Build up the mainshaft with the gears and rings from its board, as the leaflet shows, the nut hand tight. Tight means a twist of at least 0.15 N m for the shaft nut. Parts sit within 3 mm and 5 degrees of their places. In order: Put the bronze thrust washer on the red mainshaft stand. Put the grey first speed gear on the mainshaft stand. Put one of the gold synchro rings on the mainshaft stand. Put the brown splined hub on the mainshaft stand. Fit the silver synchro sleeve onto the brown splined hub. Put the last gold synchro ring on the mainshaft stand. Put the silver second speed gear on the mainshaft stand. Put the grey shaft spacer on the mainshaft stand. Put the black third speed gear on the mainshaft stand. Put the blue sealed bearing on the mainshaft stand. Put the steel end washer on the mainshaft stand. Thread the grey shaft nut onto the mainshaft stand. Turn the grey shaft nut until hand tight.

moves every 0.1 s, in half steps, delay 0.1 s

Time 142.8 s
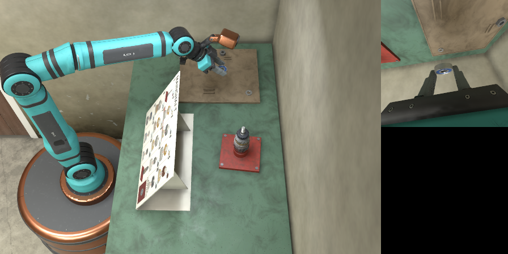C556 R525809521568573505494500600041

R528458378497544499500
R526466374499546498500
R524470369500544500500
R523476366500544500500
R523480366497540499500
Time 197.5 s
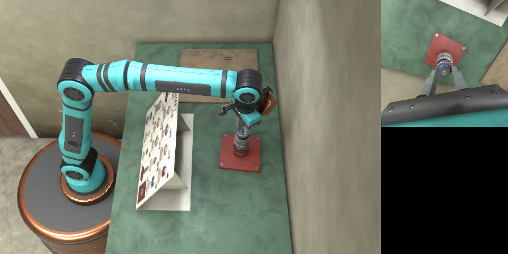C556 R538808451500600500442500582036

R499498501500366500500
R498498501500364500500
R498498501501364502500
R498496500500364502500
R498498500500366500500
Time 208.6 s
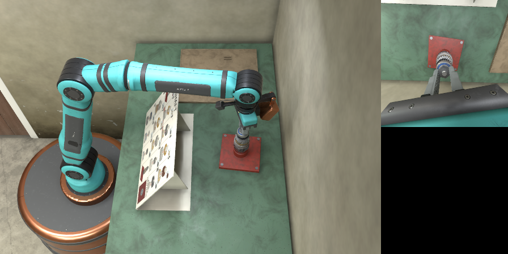C556 R538809452500600500488500599024

R496498500500638500500
R496498501500636500500
R496498502500636500500
R496498501500636500500
R496498502500636500500
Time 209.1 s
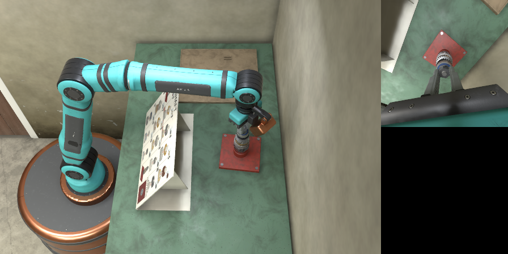C556 R538809451500600500580500561024

R496498502500636500500
R496498501500638500500
R496498501500638500500
R496498500500636500500
R496498501500624500500
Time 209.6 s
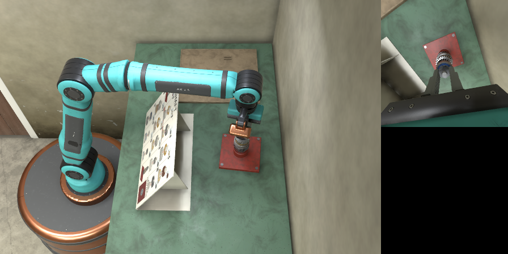C556 R538809451500600500592500462024

R496498502500598500500
R496498501500568500500
R496496502500542500500
R497496500500526500500
R497496501500516500500
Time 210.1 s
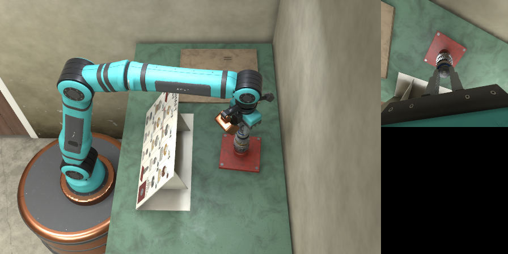C556 R538809451500600500555500417024

hold
hold
hold
R497496501500502500521
hold
hold
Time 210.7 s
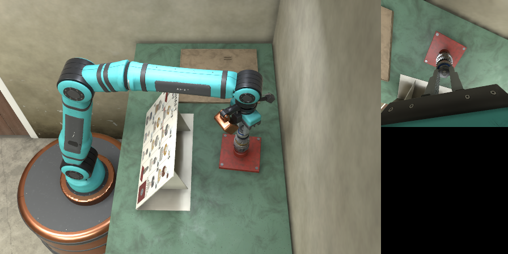C556 R538809451500600500552500415024

hold
R499496502
R499484502
R497468501500502500513
R495446501
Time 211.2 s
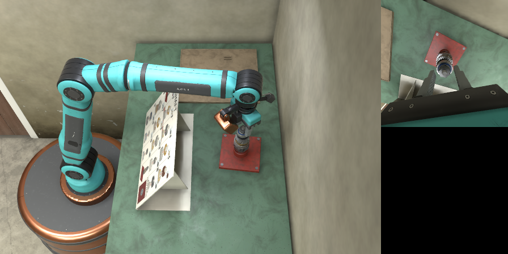C556 R538808452500600500552500414045

R487430502500500500520
R472420504
R458422508
R453432509
R458446508
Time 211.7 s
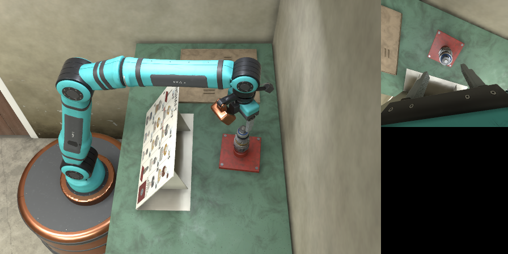C556 R534794452500600500551500414078

R466460506
R475472503
R482482503
R487488502
hold
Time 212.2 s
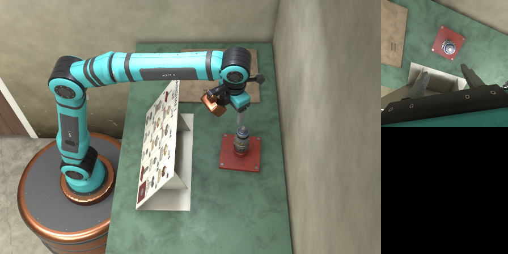C556 R527786453500600500551500414078

hold
R497496501
hold
hold
hold
